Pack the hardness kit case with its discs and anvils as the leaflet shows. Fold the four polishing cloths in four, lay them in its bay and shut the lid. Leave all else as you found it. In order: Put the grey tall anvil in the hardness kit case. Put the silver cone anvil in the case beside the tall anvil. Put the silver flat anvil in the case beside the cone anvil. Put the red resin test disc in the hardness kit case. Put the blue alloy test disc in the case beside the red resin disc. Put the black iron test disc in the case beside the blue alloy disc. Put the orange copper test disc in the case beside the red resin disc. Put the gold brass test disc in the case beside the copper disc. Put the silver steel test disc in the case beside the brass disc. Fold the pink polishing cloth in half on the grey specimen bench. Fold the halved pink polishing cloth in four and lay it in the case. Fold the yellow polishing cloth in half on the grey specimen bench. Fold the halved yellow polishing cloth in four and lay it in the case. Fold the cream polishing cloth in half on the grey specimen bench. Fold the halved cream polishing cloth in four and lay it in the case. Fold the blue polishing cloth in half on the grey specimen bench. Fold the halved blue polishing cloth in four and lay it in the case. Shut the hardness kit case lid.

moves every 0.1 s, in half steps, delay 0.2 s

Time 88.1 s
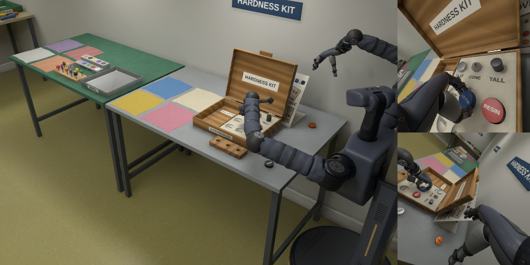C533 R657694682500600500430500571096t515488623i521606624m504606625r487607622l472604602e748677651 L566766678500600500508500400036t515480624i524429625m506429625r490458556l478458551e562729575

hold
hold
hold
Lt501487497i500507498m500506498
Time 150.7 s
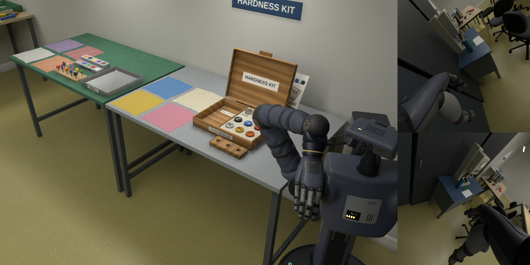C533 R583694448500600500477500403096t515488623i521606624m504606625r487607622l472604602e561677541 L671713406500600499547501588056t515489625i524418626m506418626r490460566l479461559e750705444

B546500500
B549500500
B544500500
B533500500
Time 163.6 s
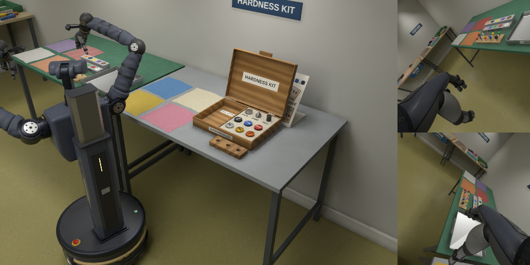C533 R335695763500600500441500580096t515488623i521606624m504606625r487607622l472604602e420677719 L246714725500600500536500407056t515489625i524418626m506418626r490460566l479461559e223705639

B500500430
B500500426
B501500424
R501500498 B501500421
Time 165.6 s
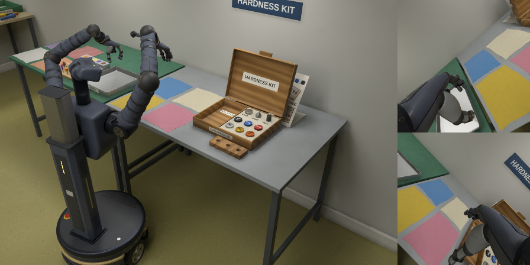C533 R448694710500600500547500588096t515488623i521606624m504606625r487607622l472604602e445677616 L375714774500600500432500427056t515489625i524418626m506418626r490460566l479461559e285705756

R499500502 L499500502 B500500460
L498500501 B500500466
B500500472
R498500501 B500500479
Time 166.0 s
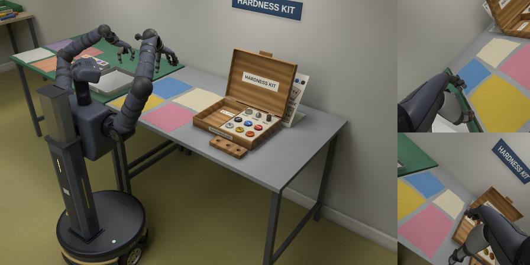C533 R455694696500600500558500581096t515488623i521606624m504606625r487607622l472604602e440677603 L392714769500600500422500437056t515489625i524418626m506418626r490460566l479461559e301705764

B500500487
R499500502 L498500501 B500500494
hold
hold
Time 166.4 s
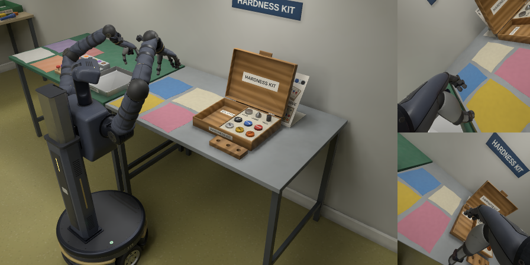C533 R458694690500600500563500578096t515488623i521606624m504606625r487607622l472604602e437677597 L398714767500600500419500441056t515489625i524418626m506418626r490460566l479461559e309705767

hold
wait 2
Ri501500500r500489501l500498501
Ri502500500m501500500r500458494l502476507
Ri502500500m502500500r502437467l506446496
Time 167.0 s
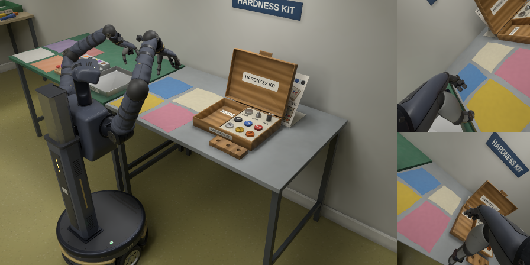C533 R458694690500600500563500578096t515488623i521606624m504606625r487606622l472604602e436677597 L398714767500600500419500441056t515489625i524418626m506418626r490460566l479461559e309705767

Rm502500500r503451448l507440468
Rl505463455
Rl501490466
Rl500500486
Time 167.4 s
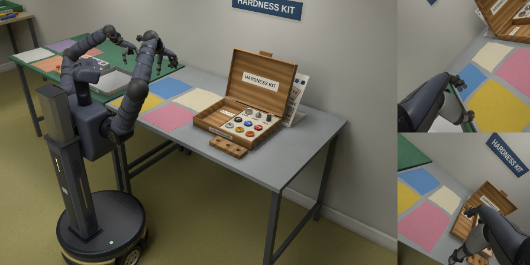C533 R458694690500600500563500578096t515488623i523606624m506606625r490540574l479538576e436677597 L398714767500600500419500441056t515489625i524418626m506418626r490460566l479461559e309705767

Rr500500495l500501494
hold
R498500499503502503500
R495500496506504508500
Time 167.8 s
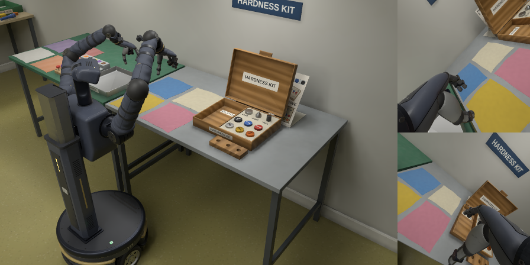C533 R458694690500600500563500578096t515488623i523606624m506606625r490540568l478539561e436677597 L398714767500600500419500441056t515489625i524418626m506418626r490460566l479461559e309705767

R491498493511506513500e497506482
R488496490515510519500e493508475
R484496489520514524500e492510469
R481494486524516532500e493516465
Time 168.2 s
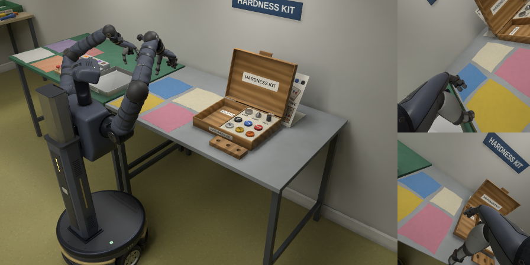C533 R456694690493600506566500575096t515488623i523606624m506606625r490540566l479539560e436678595 L398714767500600500419500441056t515489625i524418626m506418626r490460566l479461559e309705767

R479490486526516539500e493520459
R475486485531518544500e492524454
R474480482533522551500e493528450
R473476480535522560500e494534448
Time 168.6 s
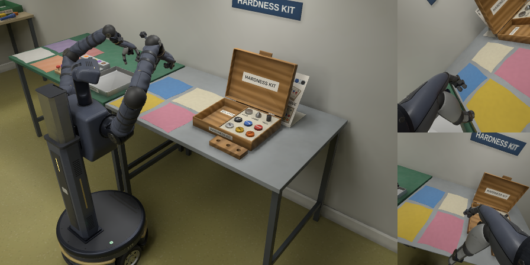C533 R450692687466589530575506566096t515488623i523606624m506606625r490540566l479539560e434682585 L398714767500600500419500441056t515489625i524418626m506418626r490460566l479461559e309705767

R473468478537522567500e494540446
R474462476539522576500e495546445
R477454473540520584500e499552446
R483448466538516592500e501558446
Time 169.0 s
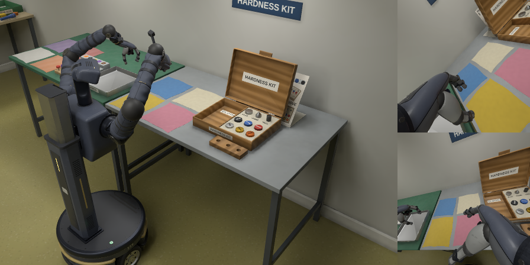C533 R444685684440558555578525558096t515488623i523606624m506606625r490540566l479539560e434688576 L398714767500600500419500441056t515489625i524418626m506418626r490460566l479461559e309705767

R491446460535512602500e504562449
R498444458535506610500e509568453
R507446454532500615500e512572458
R518452451528492622500e516576465
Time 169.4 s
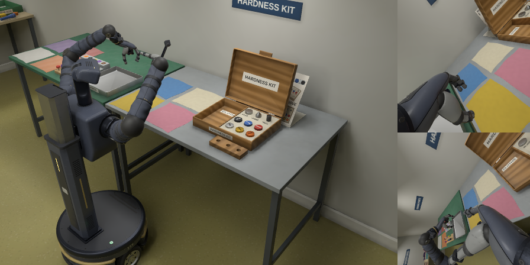C533 R440671677430489570553558562096t515488623i523606624m506606625r490540566l479539560e434701564 L398714767500600500419500441056t515489625i524418626m506418626r490460566l479461559e309705767

R528460452524482627500
R542470456521472631500
R558482465515466635500
R575494478512460639500e546580499
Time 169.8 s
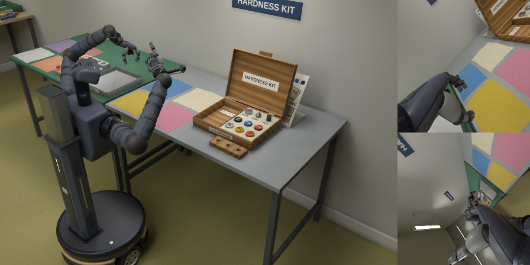C533 R446658666468425558485564575096t515488623i523606624m506606625r490540566l479539560e437717556 L398714767500600500419500441056t515489625i524418626m506418626r490460566l479461559e309706767

R591508495512458641500e563578518
R603524517509460638500e568568530
R604540538501464627500e568552540
R592552555494468615500
